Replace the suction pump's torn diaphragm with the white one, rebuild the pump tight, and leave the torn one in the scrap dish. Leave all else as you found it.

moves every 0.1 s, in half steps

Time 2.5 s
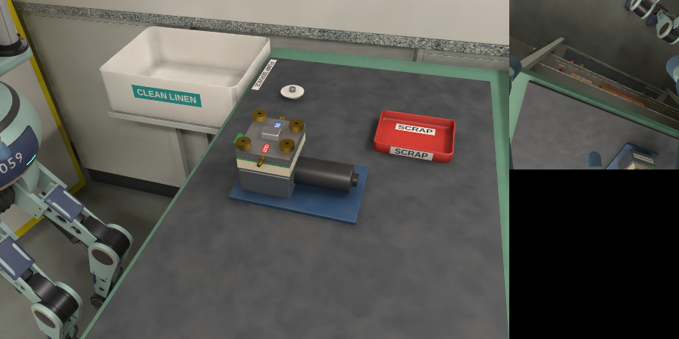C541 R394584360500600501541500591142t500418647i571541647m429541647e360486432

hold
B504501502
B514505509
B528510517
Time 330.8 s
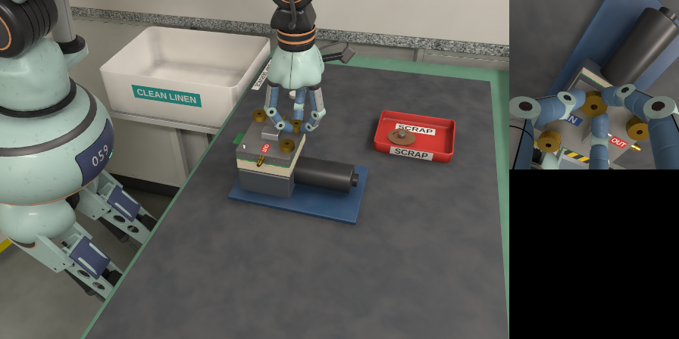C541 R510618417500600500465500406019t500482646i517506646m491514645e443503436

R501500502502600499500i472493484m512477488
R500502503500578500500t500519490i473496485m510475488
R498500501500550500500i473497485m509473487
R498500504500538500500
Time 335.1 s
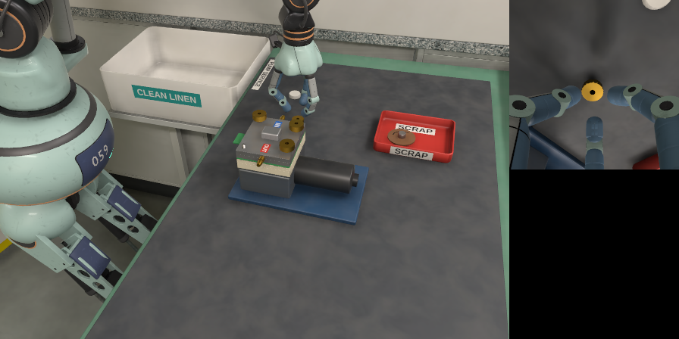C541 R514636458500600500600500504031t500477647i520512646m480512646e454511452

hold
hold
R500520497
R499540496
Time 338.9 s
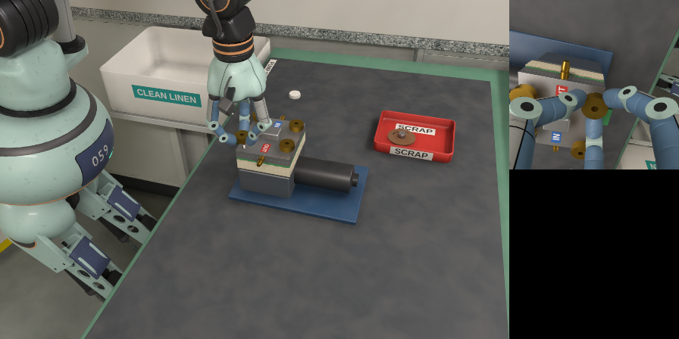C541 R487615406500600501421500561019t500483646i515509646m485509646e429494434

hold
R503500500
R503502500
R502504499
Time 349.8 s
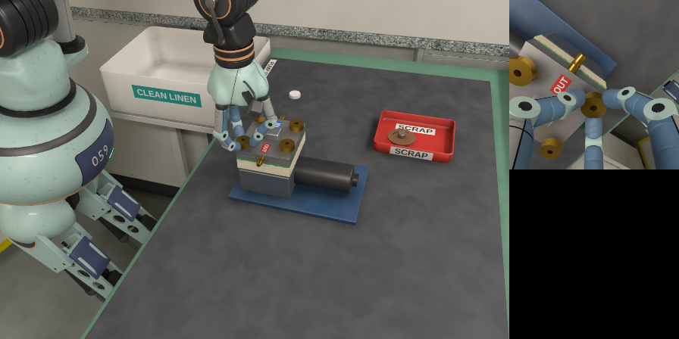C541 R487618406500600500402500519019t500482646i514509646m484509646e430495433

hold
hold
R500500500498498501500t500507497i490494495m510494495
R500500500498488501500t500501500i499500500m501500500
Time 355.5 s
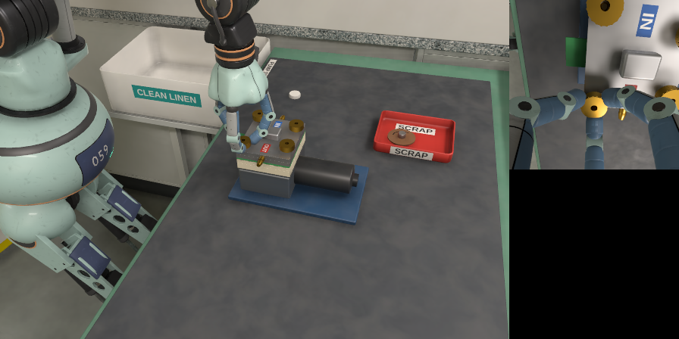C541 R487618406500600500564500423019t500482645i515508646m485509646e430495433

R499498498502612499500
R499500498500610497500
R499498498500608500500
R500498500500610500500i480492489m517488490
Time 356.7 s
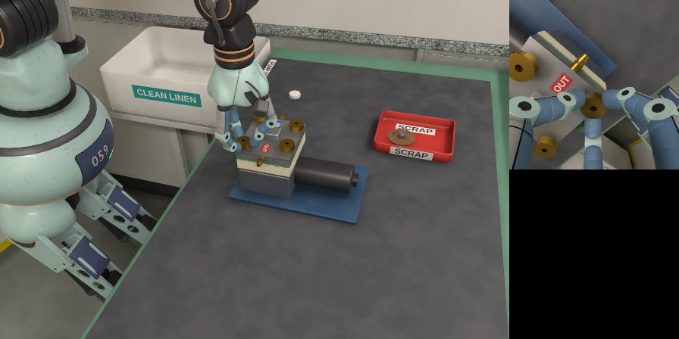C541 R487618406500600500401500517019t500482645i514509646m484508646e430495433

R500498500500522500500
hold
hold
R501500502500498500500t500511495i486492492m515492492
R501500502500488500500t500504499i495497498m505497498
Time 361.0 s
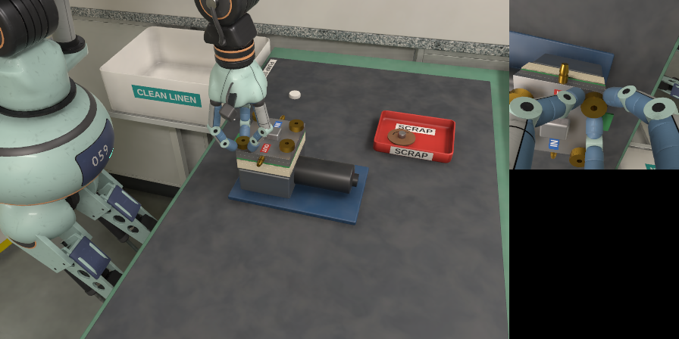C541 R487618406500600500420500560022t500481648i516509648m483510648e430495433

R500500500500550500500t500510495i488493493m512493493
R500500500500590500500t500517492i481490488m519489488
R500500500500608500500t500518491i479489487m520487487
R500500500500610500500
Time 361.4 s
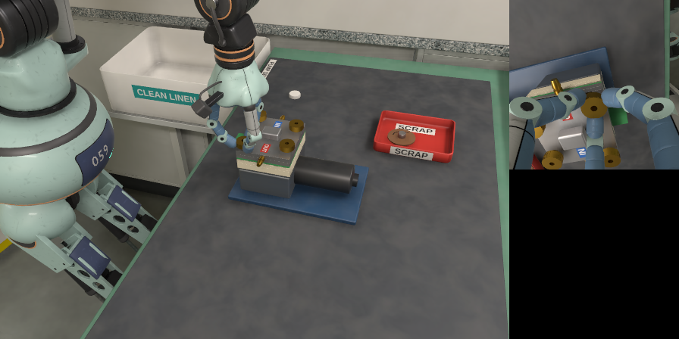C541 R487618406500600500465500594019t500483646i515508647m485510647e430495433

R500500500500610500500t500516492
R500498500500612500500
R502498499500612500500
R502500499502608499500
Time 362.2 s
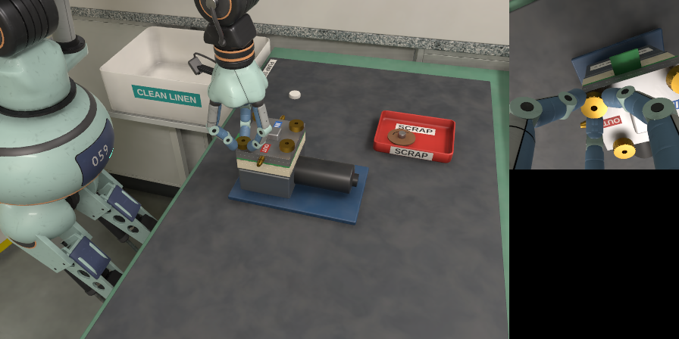C541 R487618406500600500596500527019t500483646i515508647m485510646e430495433

R502498499500612500500
R502500499500608500500
R500498497502610499500
R500498497500612497500
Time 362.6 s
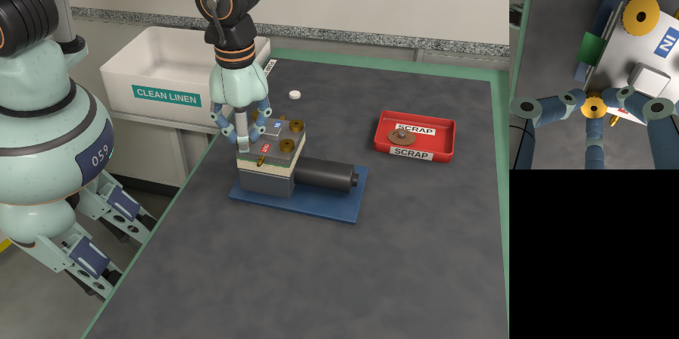C541 R487618406500600500584500446019t500483646i515508647m485509646e431495433

R500500497500610500500
R499498498500610500500
R499498498500610500500
R499500498500610500500
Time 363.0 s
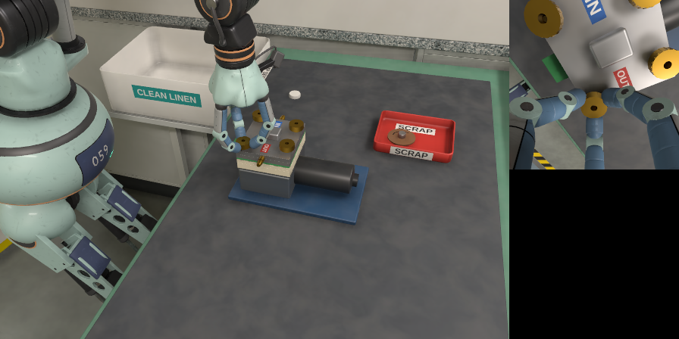C541 R487618406500600500516500401019t500482646i515508647m485509646e430495433

R499498498500610500500
R499498498500612500500
R499500498500608500500
R500498500500610500500
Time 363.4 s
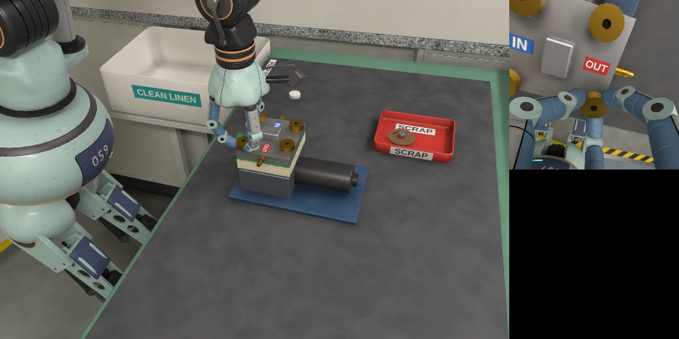C541 R487618406500600500438500421019t500482646i515508646m485509646e431495433

R500498500500610500500
R500500500502612499500
R500498500502610499500
R500498500500604500500
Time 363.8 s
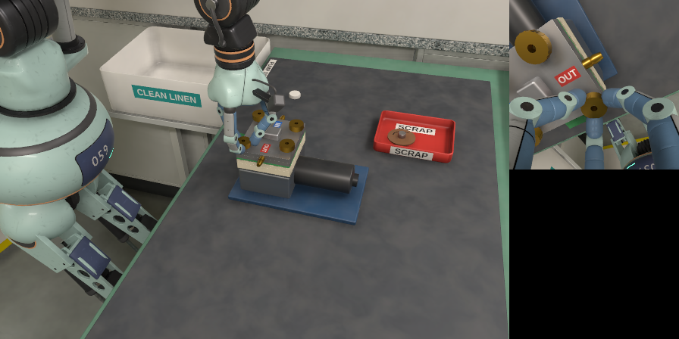C541 R487618406500600500402500482019t500483646i515508647m485509646e431495433

R500500500500564500500
R500498500500522500500
R500498500i479489487m518487488
hold
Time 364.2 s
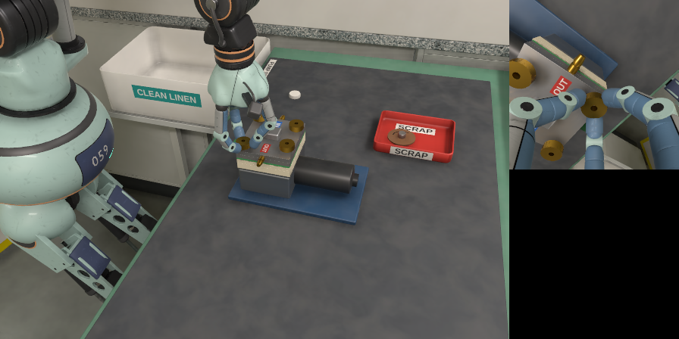C541 R487618406500600500402500521019t500483646i515508647m484509646e431495433

Rt500512495i484492491m514490492
R500498500500498500500t500504499i495497498m505497498
R500498500500488500500t500499500i501500500m500501500
R500500500500452500500t500497500i503501500m498502500
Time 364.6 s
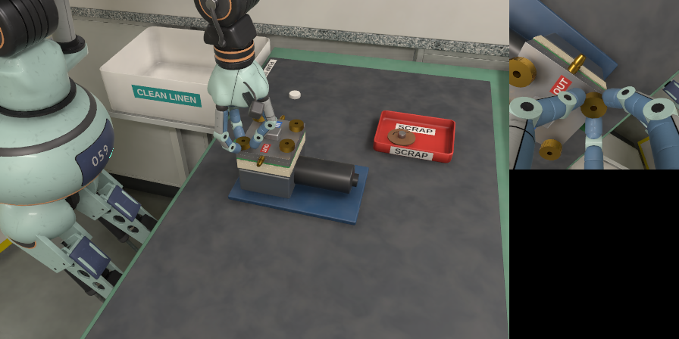C541 R487618406500600500402500517021t500481647i515510647m483509647e431495433

R500500500500414500500t500495500i504502500m497503500
R500500500498396501500
R500500500498396501500t500498500i503501500
R500500500500396500500i502501500m499500500
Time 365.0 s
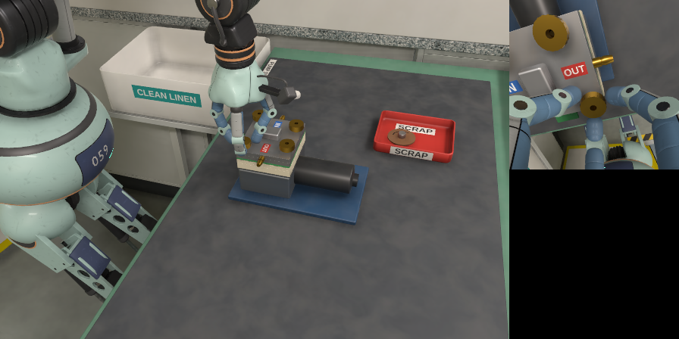C541 R487618406499600500414499449029t500477647i519511647m480512647e431495433

R500500500500394500500
R500500500500394500500
R500500500500394500500
R500500500500392500500t500499500
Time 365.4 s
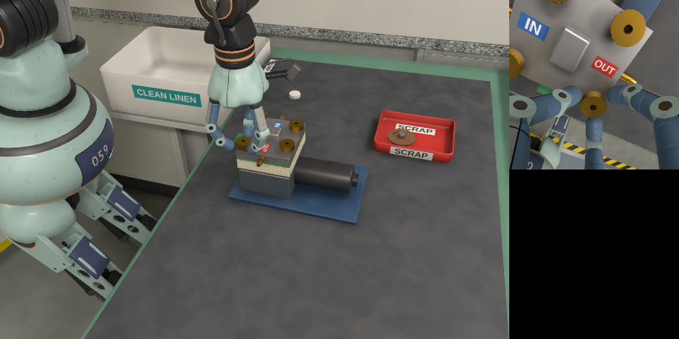C541 R487618406500600500477500403030t500477647i520512647m480512647e431495433

R500500500500392500500
R500500500500394500500
R500500500500394500500
R500500500500394500500
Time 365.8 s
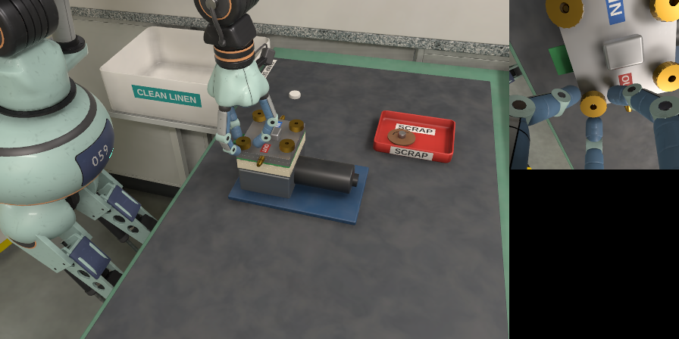C541 R487618406500600500546500411031t500476647i520512647m480512647e430495433

R500500500498392501500
R500500500498394501500
R500500500500396500500
R500500500500394500500
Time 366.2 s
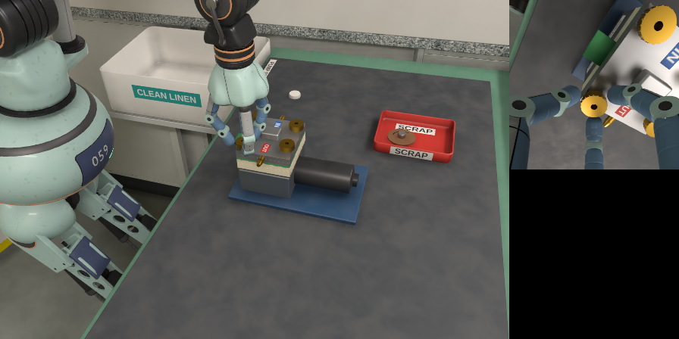C541 R487618406500600500598500482031t500476647i520512647m480512647e430495433

R500500500500394500500
R500500500500394500500
R500500500498392501500
R500500500498392501500
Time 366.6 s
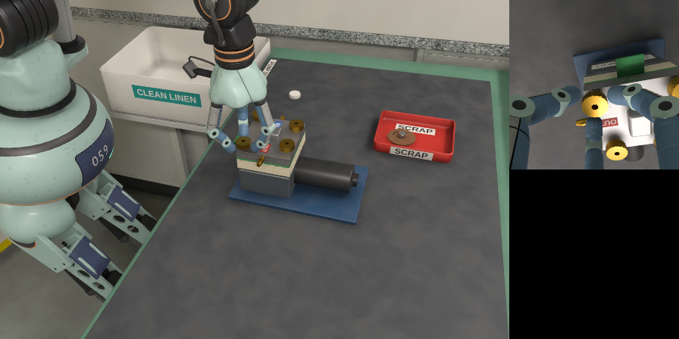C541 R487618406500600500581500558031t500476647i520512647m480512647e431495433

R500500500500394500500
R500500500500394500500
R500500500500394500500
R500500500500394500500
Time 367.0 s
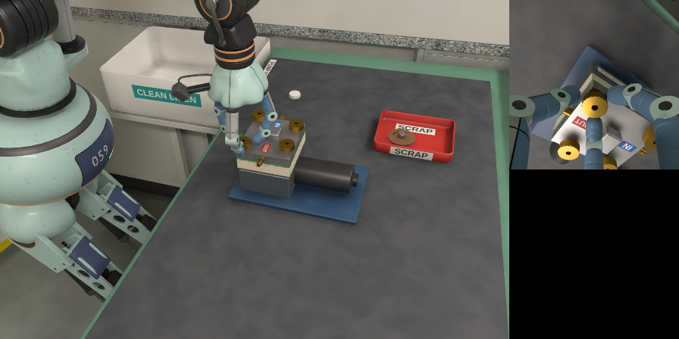C541 R487618406500600500515500599031t500476647i520512647m480512647e431495433

R500500500499392498500
R500500500499394498500
R500500500500402500500
R500502500498438501500
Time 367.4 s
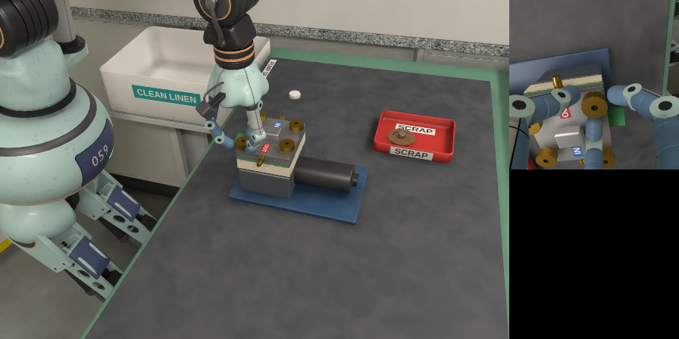C541 R487618406500600500441500581031t500476647i520512647m480512647e431495433

hold
hold
hold
Rt500506500i495497500m505497500
R500500500500502500500
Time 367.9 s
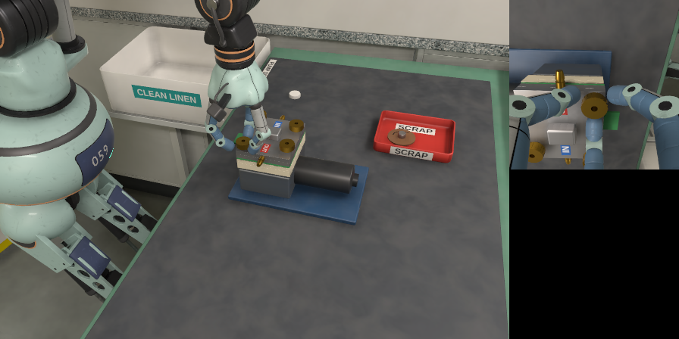C541 R487618406500600500433500574029t500477647i520511647m480511647e431495433

R500500500500504500500t500506500i495497500m505497500
R500498500502512499500t500506499i495497499m501499499
R500500500502548499500t500507497i491495495m510494495
R500500500500586500500t500514493i482490489m518489489
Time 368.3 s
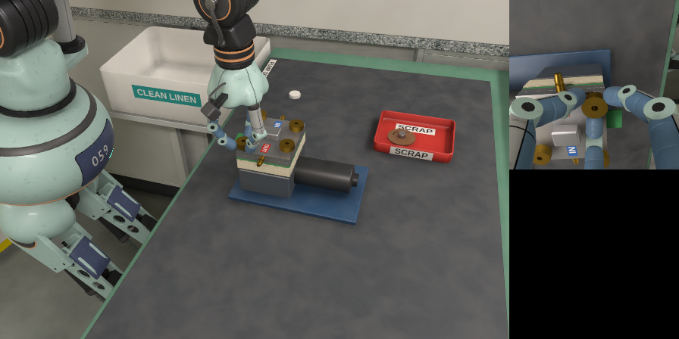C541 R487618406500600500441500580022t500482647i517509648m483510647e430495433

R500500500500602500500t500514492i480490488m520488488
R500500500500604500500t500516491i478490487m521487487
R500498500500604500500t500517491i476489485m522486486
R500498500502606499500t500518490i475488484m523485485
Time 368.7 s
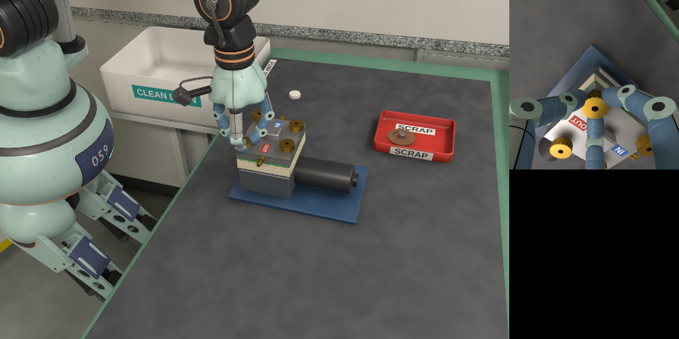C541 R487618406500600500522500598019t500484646i516508646m485510646e431495433

R500498500502608499500i474489484m522485485
R500498500501606502500
R501498502501606502500
R501498502500606500500
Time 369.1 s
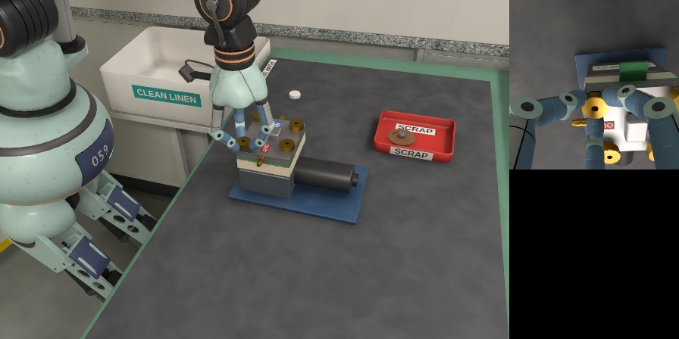C541 R487618406499600500586500551019t500483646i516508646m485510646e431495433

R500498500499606498500
R502498499500606497500
R502498499502606499500
R502498499502606499500
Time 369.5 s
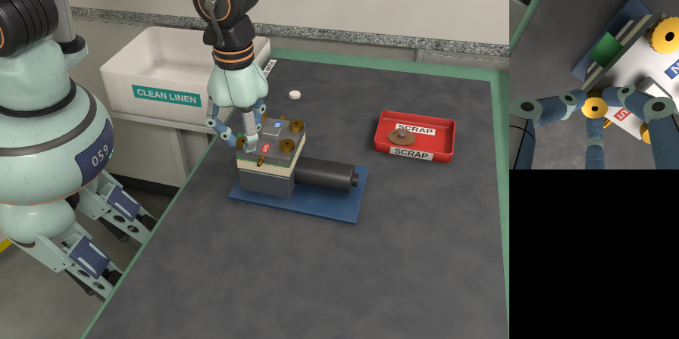C541 R487618406500600500599500484019t500483646i516508646m485510646e431495433

R502498499500606500500
R502498499500606500500i474490484m521484486
R502498499500608500500
R502498499502606499500
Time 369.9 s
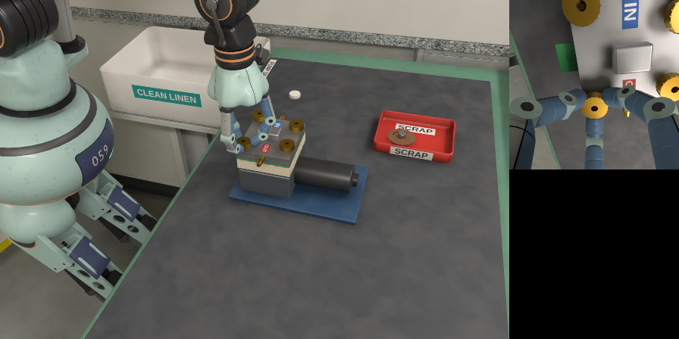C541 R487618406500600500557500418019t500483646i516508646m485509646e431495433

R500498497502606499500
R499498498500606500500
R499498498500608500500
R499498498500606500500
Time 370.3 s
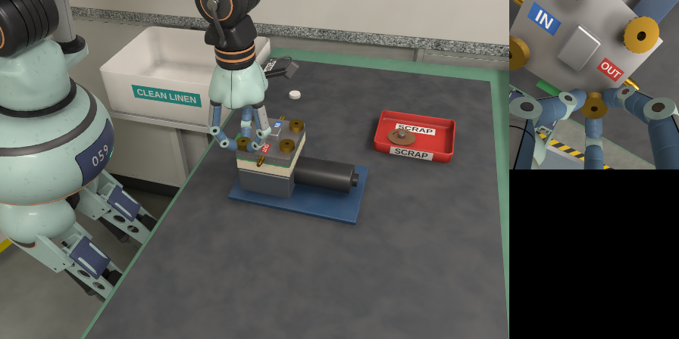C541 R487618406500600500480500402019t500483646i515508646m484509646e431495433

R499498498500606500500t500516491i477492486m520487487
R500498500500606500500t500518490i474491484m522485485
R499498498500608500500
R499498498500604500500i473493485m519481486
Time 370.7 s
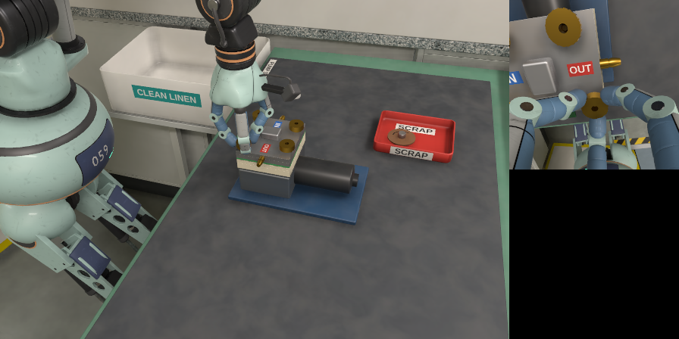C541 R487618406500600500411500455019t500483646i517505646m487513646e431495433

R500500500500496500500i472496485m518479486
Ri473500486m516475485
hold
hold
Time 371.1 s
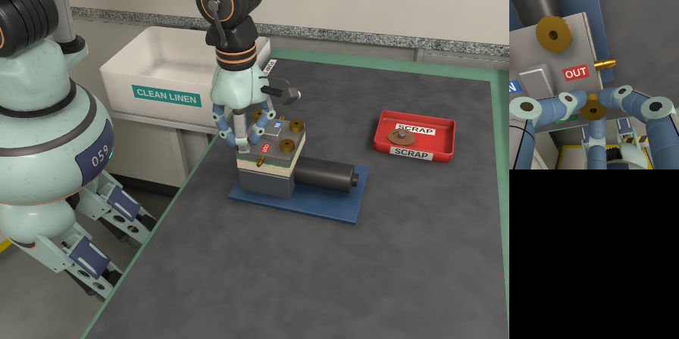C541 R487618406500600500411500454018t500484646i514505645m485513647e431495433

hold
R494500505500496500500t500516492i478495487m520480485
R492500506500488500500t500507497i490498496m509491495
R494500508500460500500t500499500i500501500m499500500
R494500508500428500500t500498500i502502500m498501500
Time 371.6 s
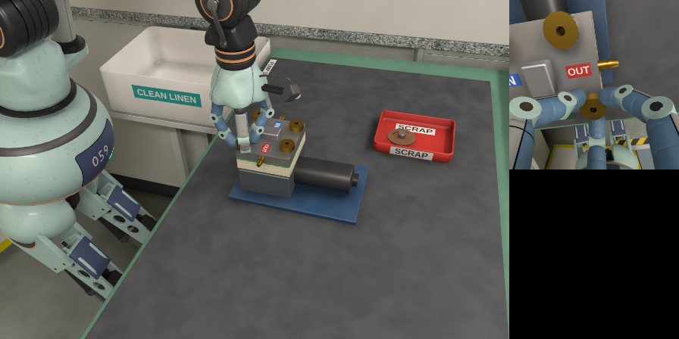C541 R487618406500600500419500442020t500482646i516506646m485512647e431495433

R494500505500414500500t500497499i503502499m496503500
R497500503500412500500
R498500501500412500500t500498500
R500500500498418501500t500499500i498498499
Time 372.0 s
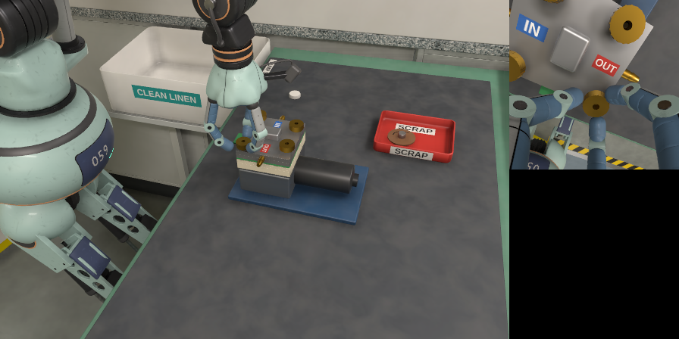C541 R486618407500600500463500407028t500479645i520509646m482515647e430495434

R500500500498450501500
R501500502501480502500i498498499
R498500501i498497499
hold
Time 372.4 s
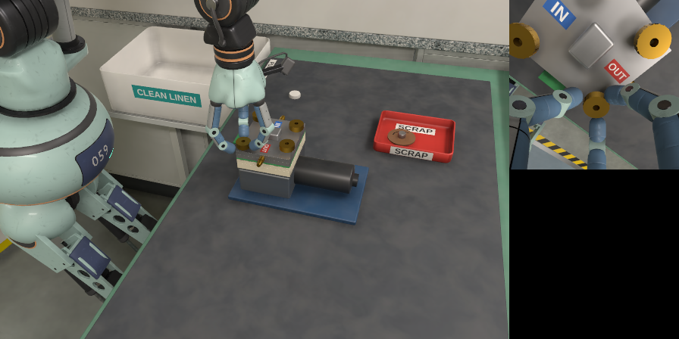C541 R487618407500600500493500400029t500479645i519509646m481515647e430495433

Rt500502501i500502501m503494500
R500500500500502500500i500503501
R500500500500504500500t500503501m504494500
R500500500500504500500t500504500m505496499
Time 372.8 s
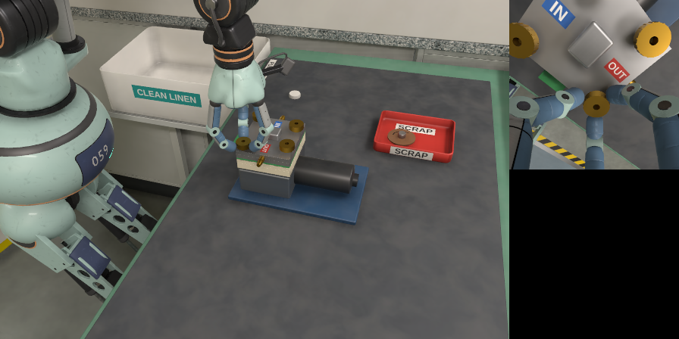C541 R486618407500600500492500400026t500480646i520510647m483511647e430495433

R500500500500512500500t500505500i500501500m505497500
R500500500500550500500t500501500i499500500m501499500
R500500500500588500500t500506497i491495496m508495495
R502500499500606500500t500512494i483491492m516490490
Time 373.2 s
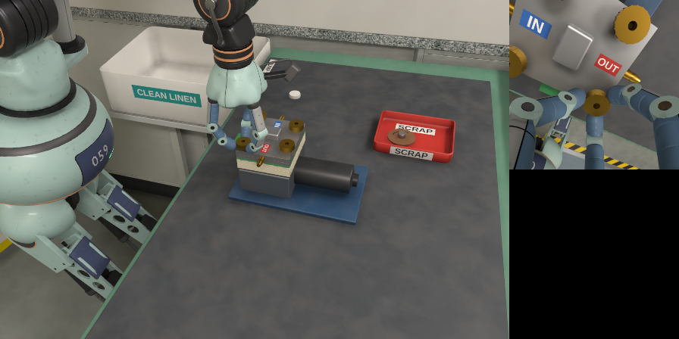C541 R486618407500600500457500410022t500482647i520511647m486509647e430495433

R502500499500610500500t500519490i476487486m523486484
R502498499499612498500t500517491i477491488m519487488
R502498499499610498500t500519489i474492486m518484486
R499498498500612500500i474496487m516480486
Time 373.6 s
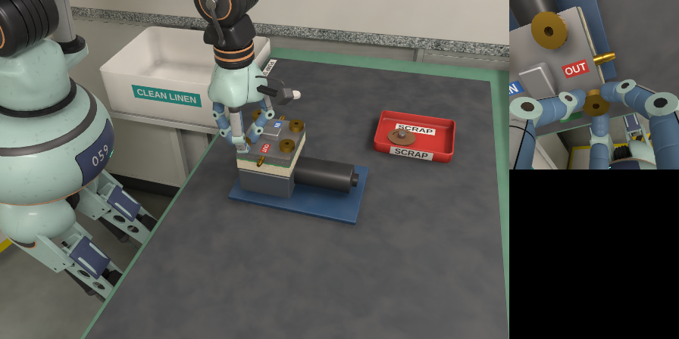C541 R487618407500600500408500461019t500483646i520504645m491513645e430495434

R499500498500490500500t500518490i473499487m513477486
Ri474504488m511473486
Ri475504489m512472485
hold
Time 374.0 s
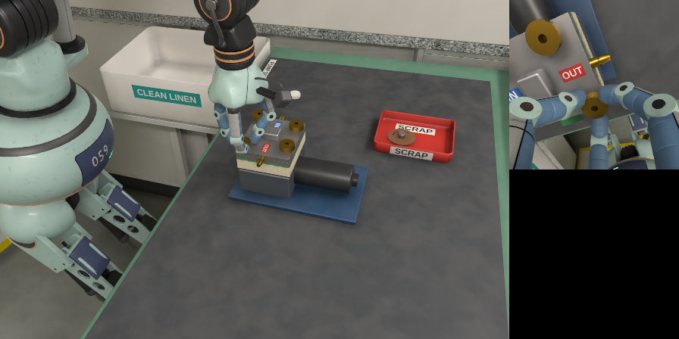C541 R487618406500600500406500467018t500483646i517504645m488513646e431495433

Ri476502489m515472484
R498500501500500500500
Ri476503489m515471484
hold
R500500503i477504490m515471483
R500500500
Rt501519489
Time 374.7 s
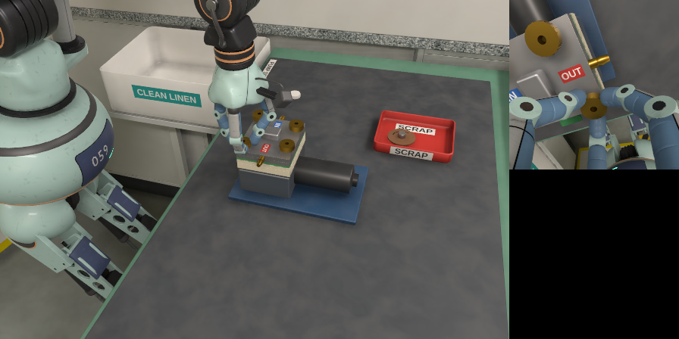C541 R487618406500600500406500467019t500483646i516506645m487512646e431495433

hold
hold
Ri478504491m516471483
R500500500500500500500
Rt500519490i481499491
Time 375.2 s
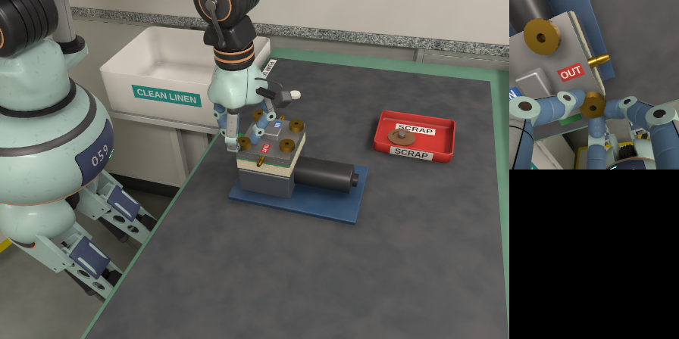C541 R487618406500600500406500466019t500482646i504517642m487511646e431495433

Ri492491495
Ri499488498
R503500500t500514494i499495499m512481490
R501500504t500504498i499499499m503496498
R501500507t500499499i500502499m499501500
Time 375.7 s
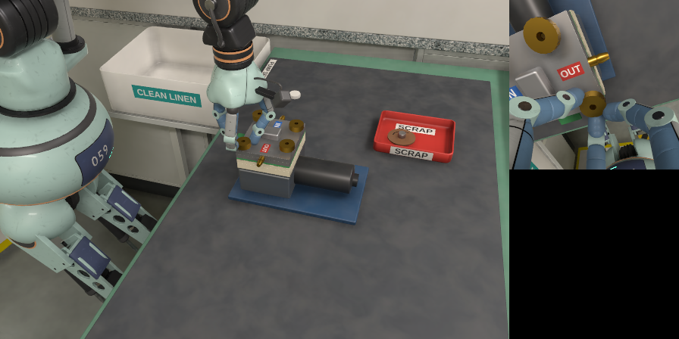C541 R486618406500600500406500467019t500481647i504517642m487510646e430495433

Rt500497499i502502499m496502500
R500494503t500494500i506502500m491503500
R501470502500496500500t500481500i522508502m480508500
R498446504500486500500t500473501i537509504m474512501
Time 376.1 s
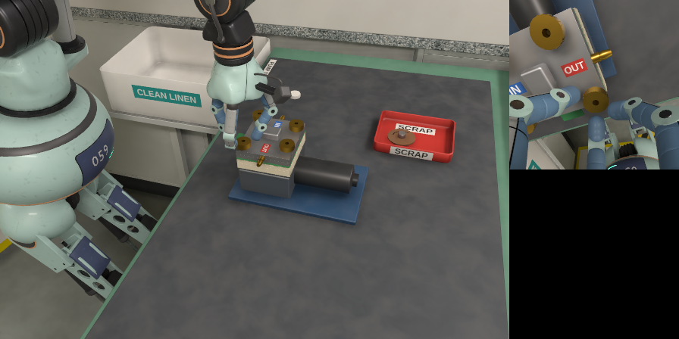C541 R487616407500600500406500466035t500473646i511521643m479515646e429494434

R495430515500466500500t500479500i530506503
R491424529500450500500i519501502
R487428540500442500500
R484436546500442503500t500499500i503498500
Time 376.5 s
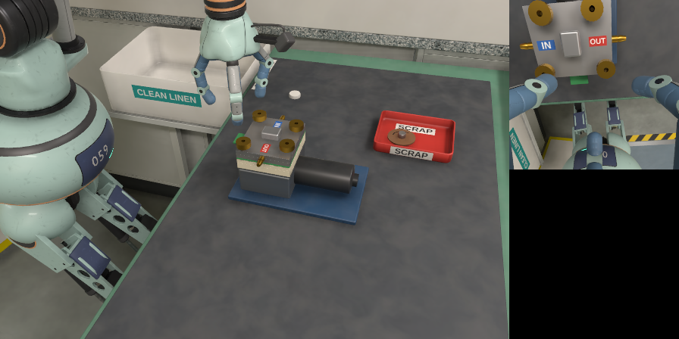C541 R485600413501600500423500436080t500452646i541526646m459524647e418488440

R487446543500442503500i501499500
R489460533501450502500
R495480515501472502500
R498496504m499500500
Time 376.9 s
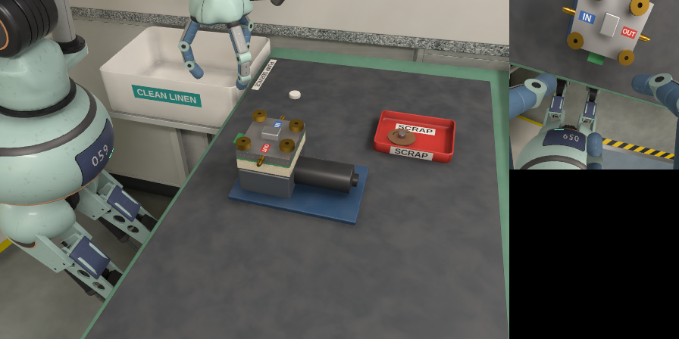C541 R482591420500600500448500415081t500452646i542524646m459524647e411485444

hold
hold
hold
hold
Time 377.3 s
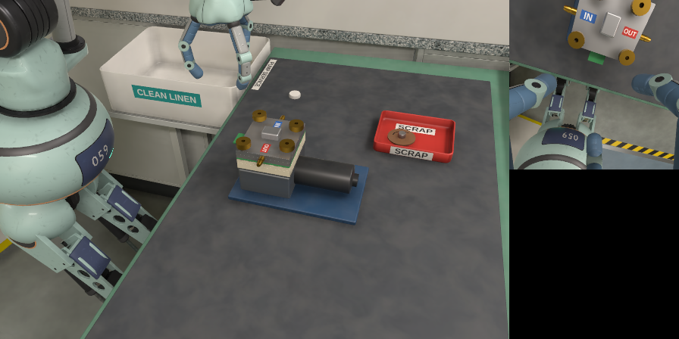C541 R482591420499600500449500414081t500452646i542525646m458524647e411485444

hold
hold
hold
hold
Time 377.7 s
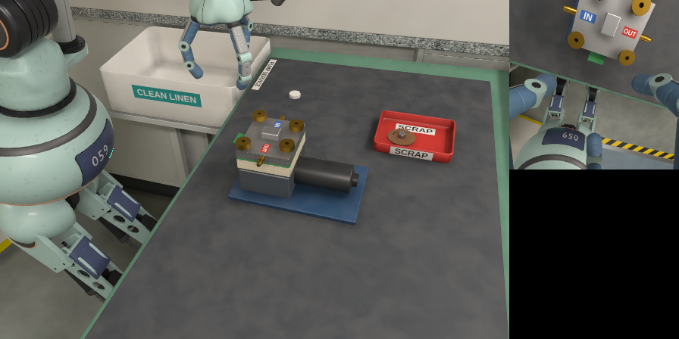C541 R482591420499600500449500414081t500452646i542525646m458524647e411485444

hold
hold
hold
hold
